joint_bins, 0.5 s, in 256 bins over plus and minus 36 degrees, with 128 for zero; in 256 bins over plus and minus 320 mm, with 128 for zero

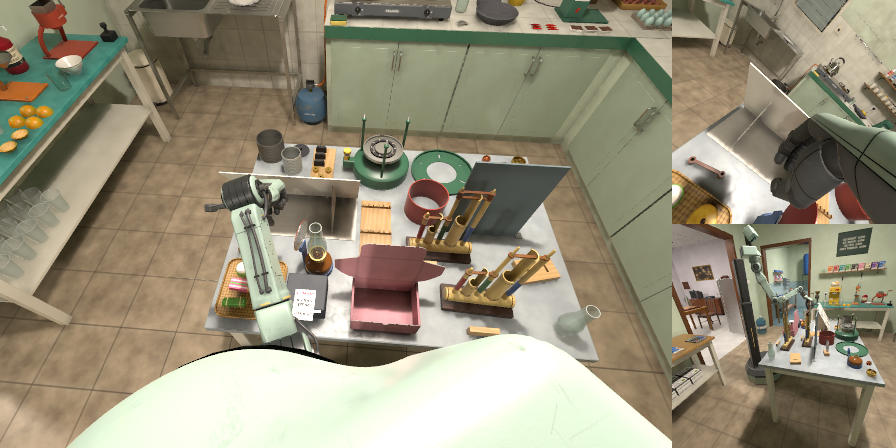R joints 20 19 95 -17 -82 18, 633 -252 223, -7 -5 -100, 74 -68 -2, 20, tips 19 36 148, 31 76 150, 9 75 150, -13 48 80. Torso joints 765. Base. Head -39 55. Camera 86 -45 974, 45 -36 -82, -63 -78 0

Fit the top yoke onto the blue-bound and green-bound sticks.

114 136 65 135 183 142 45 128 128 128 128 128 128 128 128 128 128 128 128 128 128 128 128 128 128
